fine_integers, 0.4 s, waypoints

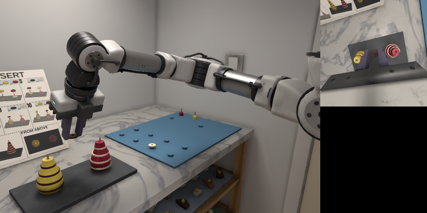R 717 313 137, 43 3 -90, 5 -100 -1, 24. Base. Camera 174 530 352, 70 -67 -25, -69 -72 2
71722,31264,13731,-30470,-793,-6876,2391,0,0,0

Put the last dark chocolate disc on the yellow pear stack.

69981,37772,13468,-30430,-814,-6910,2195,-2,3,0
